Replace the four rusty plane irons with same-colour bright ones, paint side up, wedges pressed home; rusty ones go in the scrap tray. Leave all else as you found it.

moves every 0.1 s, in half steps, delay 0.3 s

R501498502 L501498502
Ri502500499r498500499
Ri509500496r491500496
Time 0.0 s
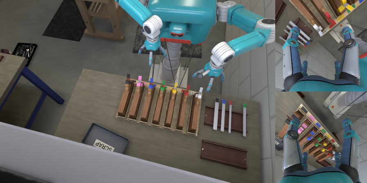C564 R506707406499600500598501481126t500427623i572500623m500572623r428500623e459639459 L577710366500600500402500520126t500573623i573500623m500427623r427500623e638669403

Ri512500494r488500494
Ri520500488r480500488
hold
Ri512500491r488500491
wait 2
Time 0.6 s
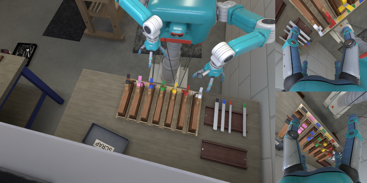C564 R506707406499600500598501481126t500427623i588500615m500572623r412500615e459639459 L577710366500600500402500520126t500573623i573500623m500427623r427500623e638669403

Rt500501500m500499500 L501496502t500499500i499500500m500501500r501500500
R501494502t500509500m500491500 L501494502t500491500i491500500m500509500r509500500
Rt500512500m500488500 L499492503t500488500i488500500m500512500r512500500
R501494502t500511500m500489500 L499494503t500489500i489500500m500511500r511500500
Rt500508499m500490499 Lt500492500i489500500m500511500r511500500
Rt500506500m500489500 Lt500494500i489500500m500511500r511500500
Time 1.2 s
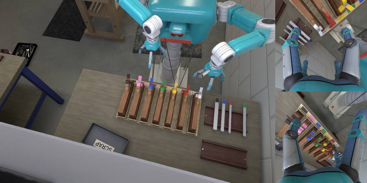C564 R506707406499600500598501481116t500435624i595500610m500565624r405500610e459639459 L577710366500600500402500520117t500565624i565500624m500435624r435500624e638669403

Rt500505500m500489500 Lt500495500i489500500m500511500r511500500
Rt500506500m500488500 Lt500495500i489500500m500511500r511500500
Rt500507500m500489500 Lt500494500i489500500m500511500r511500500
R500496504t500508500m500489500 L501496504t500492500i489500500m500511500r511500500
Rt500508500m500488500 L501494504t500492500i488500500m500512500r512500500
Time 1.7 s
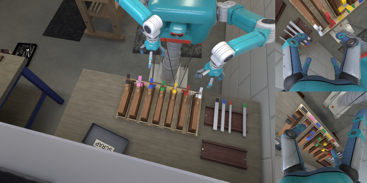C564 R506706406499600500598501481093t500445623i595500610m500551623r405500610e459639459 L577710366500600500402500520093t500555624i551500623m500449623r449500623e638669403

Rt500508500m500488500 Lt500491500i488500500m500512500r512500500
R501496502t500507500m500488500 Lt500492500i488500500m500512500r512500500
R501496502t500511500m500489500 Lt500489500i487500500m500513500r513500500
Rt500512500m500494500 Lt500488500i494500500m500506500r506500500
R501502502t500512500m500495500e494510496 L501502502t500487499i494500499m500506499r506500499e500514496
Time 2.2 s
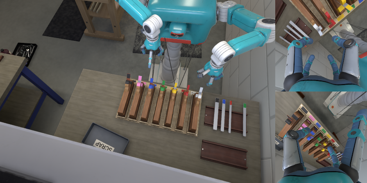C564 R506706406499600500598501481064t500456623i595500610m500534624r405500610e459639459 L577709366500600500402500520065t500544624i535500624m500465624r465500624e638668403

R501518502t500505500m500497499e485532488 L501516502t500490499i498500499m500502499r502500499e502544489
R501534502t500509497i499500500m500483494r501500500e479554482 L501534502t500491497i483500494m500517494r517500494e500568483
R500542500t500504500i501500499m500499500r499500499e476564481 L500542500t500497500i498500500m500502500r502500500e500574483
R499536503t500508498i501500499m500491497r499500499e476566481 L501538502t500493498i491500497m500509497r509500497e499570485
R500522504t500515494i499500500m500484491r501500500e479556484 L501522504t500482492i480500488m500520488r520500488e496554489
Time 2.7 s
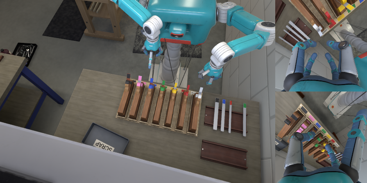C564 R506709406499600500598501481041t500470623i595500610m500525623r405500610e457641458 L577712366500600500402500521038t500527623i525500623m500475623r475500623e638672402

Rt500500501i503500497m500506502r497500497e484536487 Lt500499500i500500501m500500501r500500501e497532492
Lt500505503i510500504m500490504r490500504
hold
Ri502500498m500507502r498500498
Ri502500498r498500498
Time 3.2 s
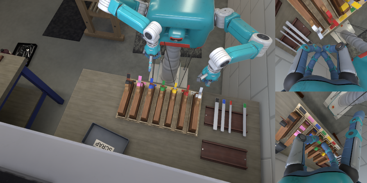C564 R506716406500600499598500481019t500481621i592500612m500514619r408500612e452656454 L577719366500600500402500520013t500516619i510500618m500490618r490500618e638688399

B500500499
Ri502500498r496500496 B501500491
Ri502500498 B503500478
R499498503i502500498 B504499464
L496498501 B505498452
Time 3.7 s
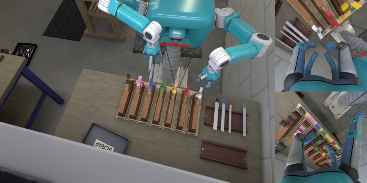C564 R506716406500600500598500480035t500476623i592500612m500524623r408500612e452656453 L577719366500600500402500521033t500523623i523500623m500477623r477500623e638688399

L496498501 B506497444
R498498501 L497498499 B507495437
B508493433
L498498501 B509490433
B509487437
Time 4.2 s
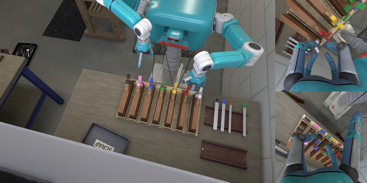C564 R493716413499600500593500464036t500476623i590500614m500525623r408500612e447656466 L555719362500600500407500537033t500523623i523500623m500477623r477500623e624688385

L500498500 B509485441
R500498500 B509482443
B509480450
B509478459
B508476470
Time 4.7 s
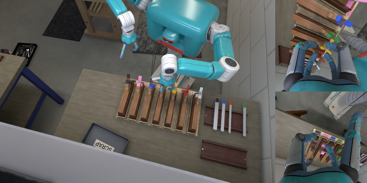C564 R473716428499600500580500440036t500476623i590500614m500525623r408500612e444656492 L518719361500600500421500561033t500523623i523500623m500477623r477500623e591688365

L502498499 B507474484
B506473493
R505496502
hold
hold
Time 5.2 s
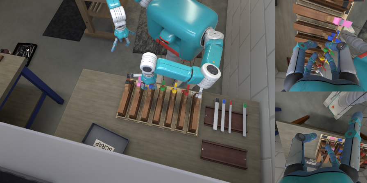C564 R463716437500600500570500428036t500476623i590500614m500525623r408500612e446656507 L499720364500600500431500572033t500523623i523500623m500477623r477500623e569688357

R503496501
hold
hold
hold
L503498501
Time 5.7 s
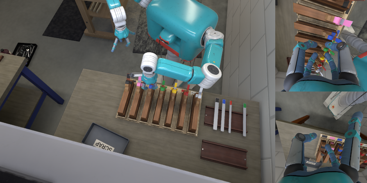C564 R464716436499600500571500429036t500476623i590500614m500525623r408500612e445656506 L500719364500600500430500572033t500523623i523500623m500477623r477500623e569688357

hold
hold
B500500500
R504498500499498498500
R510498498499494496500
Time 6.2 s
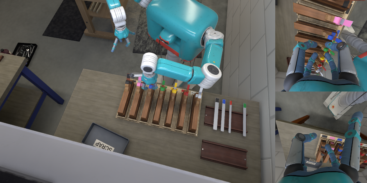C564 R464716436499600500571500429036t500476623i590500614m500525623r408500612e445656506 L500720364500600500430500572033t500523623i523500623m500477623r477500623e569688357

R514498493497488492500
R519500487496482489500e499502496
R525500487493478486500e501500497
R531498484489476483500e499504496 L503496503
R535498481486472480500e495508493
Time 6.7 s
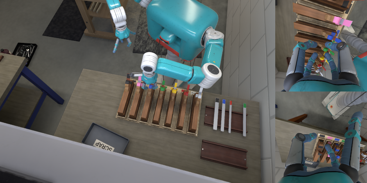C564 R466716435504600499575496434036t500476623i590500614m500525623r408500612e445657506 L500720364500600500430500572033t500523623i523500623m500477623r477500623e569688357

R538498475484468478500e493510492
R542494474481464477500e495510491
R545490471478464474500e495510491
R546486468473462474500e492512490
R547484466467462474500e492514490
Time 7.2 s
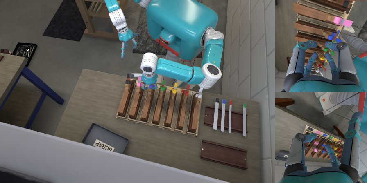C564 R475717429523597491587476457036t500476623i590500614m500525623r408500612e444658504 L500720364500600500430500572033t500523623i523500623m500477623r477500623e569688357

R546480462461464476500e493514492
R544474458457464475500e492516490
R544462452451468476500e491516488 L501496502
R554434433440478469500e495514487
R561402416430494462500e499510485
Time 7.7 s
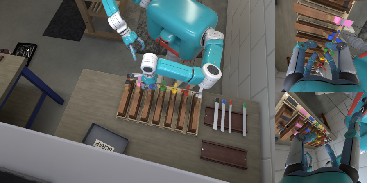C564 R490712418553581476584447505036t500476623i590500614m500525623r408500612e442662500 L500720364500600500430500572033t500523623i523500623m500477623r477500623e569688357

R548384410427508463500e499508485
R523380411428520467500e499508485
R496386414435530475500e499510485
R472400419444542482500e499512485
R451418426455550489500e499512485
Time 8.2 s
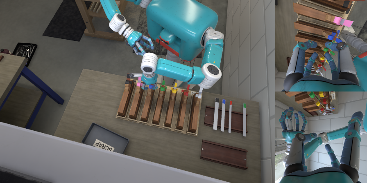C564 R502686395572535440566440545036t500476623i590500614m500525623r408500612e442665496 L500719364500600500430500572033t500523623i523500623m500477623r477500623e569688357

R436440436468556495500e499512485
R427462446483558500500e501512485
R422488456498556505500e501512485
R424516468512552510500e501512485
R432534483523546515500e499512485
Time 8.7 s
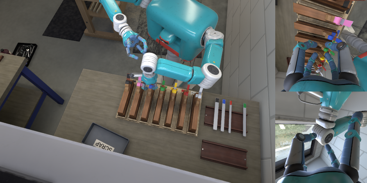C564 R488666375538502407580449532036t500476623i590500614m500525623r408500612e442667492 L500720364500600500430500572033t500523623i523500623m500477623r477500623e569688357

R441550496533538515500e499512485
R456560508540530517500e501510487
R470570517547522517500e503508486
R479572525549514518500e505506485
R488570530547508519500e505506485
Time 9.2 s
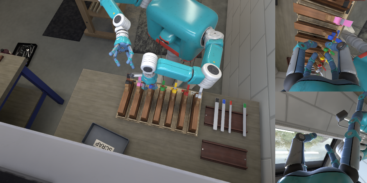C564 R470675370501522403590457491036t500476623i590500614m500525623r408500612e442669489 L500719364500600500430500572033t500523623i523500623m500477623r477500623e569688357

R494568536547502517500e505506485
R501560538545498513500e506504487
R504550539540494511500e505504490
R508542538538492510500e505504490
R508534533532492507500e505504490
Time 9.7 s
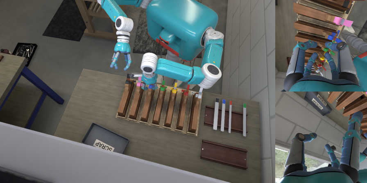C564 R465695378486560422593482469036t500476623i590500614m500525623r408500612e443671486 L500720364500600500430500572033t500523623i523500623m500477623r477500623e569688357

R508526529525494506500e504502492
R506518523520494503500
R506510517514494503500
R504506511507496502500
hold
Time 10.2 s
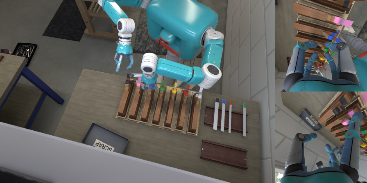C564 R467706387485580442596498472036t500476623i590500614m500525623r408500612e444672484 L500719364500600500430500572033t500523623i523500623m500477623r477500623e569688357

hold
hold
R503510501 L498498501501496502500
R501528502 L492502496502492506500e504494500
R501558502500502500500 L485508493504486511500
R500580500 L477510489506480517500e513502495
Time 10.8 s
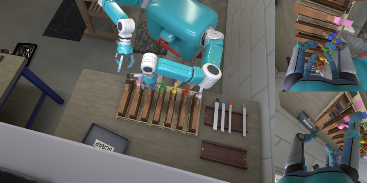C564 R467708389486583446597500475036t500476623i590500614m500525623r408500612e444673483 L500720364500600500430500572033t500523623i523500623m500477623r477500623e569688357

R502592499501500502500 L471514485507476519500
R501590502 L470516483508474521500
R501568504 L468518484508472523500
R503540501 L468516484508472523500
R503516501 L469516486508472523500e507532489
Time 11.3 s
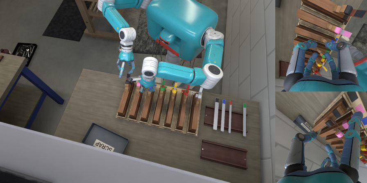C564 R467725389485583446597500474036t500476623i590500614m500525623r408500612e441680482 L495722361489599504421489560033t500523623i523500623m500477623r477500623e571689356

L469518486508472523500e505530490
R501498502 L467518485508472523500
L467518485508472523500
L469516486508472523500
L469518486508472523500
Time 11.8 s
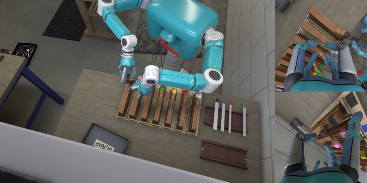C564 R467736389485583446597500474036t500476623i590500614m500525623r408500612e440685481 L484728356465594506412466534033t500523623i523500623m500477623r477500623e573697353

L469516486508472523500
L467518486508472521500
L467518486508472521500
L467518486508472523500
L469518486508472523500
